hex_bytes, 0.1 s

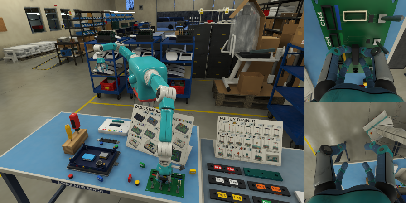R -515 477 1652, 1 100 0, 43 0 -90, 61, tips 0 -37 123, 37 0 123, 0 37 123, -37 0 123. L 47 787 615, 0 100 0, 53 0 -85, 28, tips 0 20 123, 21 0 124, 0 -21 123, -21 0 123. Base. Camera 800, -1 45 89, 100 2 0

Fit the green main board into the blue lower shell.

80080080080080080084E800800800800800800800800800800800800800800800800800800EEF8007D57D07AB8007B68008537BC8598007BC800800800
